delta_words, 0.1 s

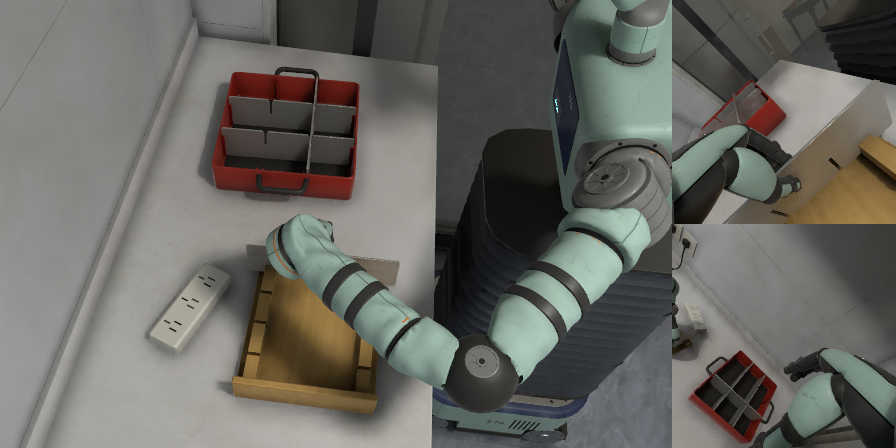R 197 482 835, 0 100 0, -100 0 10, 81, tips 13 -10 103, 18 89 104, 3 90 105. L 38 889 573, 10 100 -1, -10 0 -99, 0, tips 13 -34 104, 20 -45 105, 5 -45 105. Base. Camera 964, 5 81 59, 100 -7 0

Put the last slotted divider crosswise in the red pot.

R right 0 tipaway 0 L up 22t501490496i499505498m499505498 B500500500
